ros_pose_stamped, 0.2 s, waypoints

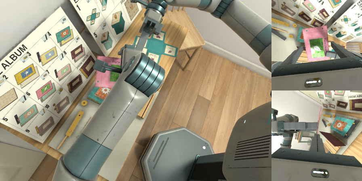R 559 -58 222, -12 87 -48, 24 -44 -86, 1. L 575 7 211, 39 -35 -85, 42 -76 50, 128. Base. Camera 433 277 732, 11 -42 -90, -86 -50 13
right_pose: {position: {x: 0.5594, y: -0.0579, z: 0.2219}, orientation: {x: -0.849, y: -0.135, z: -0.013, w: 0.511}}
right_gripper: {position: 0.0008}
left_pose: {position: {x: 0.5747, y: 0.0068, z: 0.2111}, orientation: {x: 0.927, y: 0.260, z: 0.145, w: 0.229}}
left_gripper: {position: 0.1280}
base: {forward: 0.0000, left: 0.0000, turn_left: 0.000}

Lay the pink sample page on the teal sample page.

right_pose: {position: {x: 0.5588, y: -0.0587, z: 0.2213}, orientation: {x: -0.848, y: -0.136, z: -0.013, w: 0.512}}
right_gripper: {position: 0.0009}
left_pose: {position: {x: 0.5774, y: 0.0054, z: 0.2053}, orientation: {x: 0.929, y: 0.256, z: 0.142, w: 0.226}}
base: {forward: 0.0000, left: -0.0007, turn_left: 0.000}
